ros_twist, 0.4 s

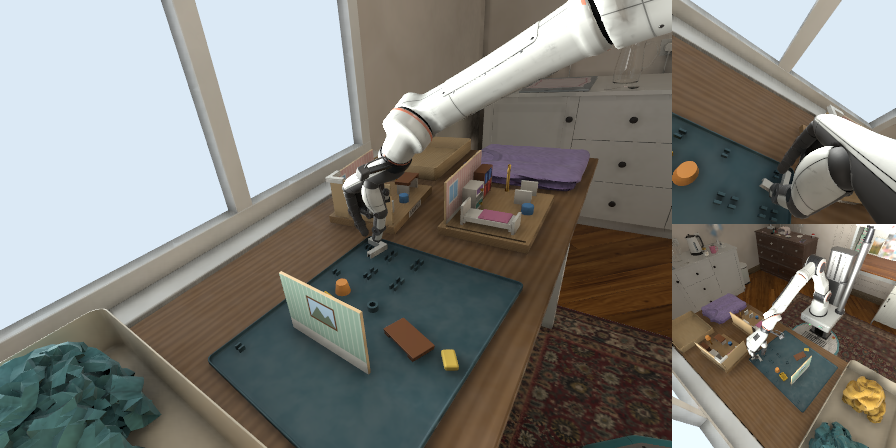R 762 -40 74, -2 -1 -100, 97 -25 -1, 7, tips 21 45 177, 22 87 178, 9 62 106, -14 57 94, -30 56 85. Base. Camera 337 532 486, 60 -65 -47, -78 -61 -14

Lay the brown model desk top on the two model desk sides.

twist: {linear: {x: 0.007, y: 0.007, z: -0.013}, angular: {x: 0.00, y: 0.00, z: 0.02}}
gripper: {position: 0.008}
thumb: {thumb_x: 0.000, thumb_y: 0.000, thumb_z: 0.000}
index: {index_x: 0.000, index_y: 0.000, index_z: 0.000}
middle: {middle_x: 0.000, middle_y: 0.000, middle_z: 0.000}
ring: {ring_x: 0.000, ring_y: 0.000, ring_z: 0.000}
little: {little_x: 0.000, little_y: 0.000, little_z: 0.000}
cmd_vel: {linear: {x: 0.000, y: 0.000}, angular: {z: 0.000}}
